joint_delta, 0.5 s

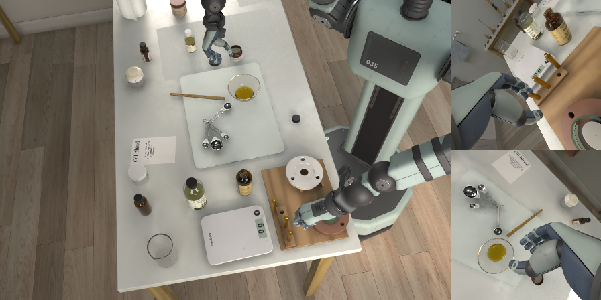R joints 155 7 -60 121 -26 -34 13, 300 -438 211, -28 49 -83, 50 -66 -56, 32, tips 13 17 104, 18 61 106, 3 61 105, -10 62 102. L joints 118 19 39 96 15 -2 -53, 554 53 108, -1 -1 -100, -73 69 0, 31, tips 13 -17 105, 20 -60 106, 5 -61 106, -8 -34 55. Torso joints 683. Base. Camera 977 201 1196, -36 -37 -86, -63 78 -7

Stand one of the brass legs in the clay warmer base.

R501500499501500500499501t500499500i500500500m500499500r500500500 L447424508327495415501492t501496500i500503500m500503500r500500500 B500500500
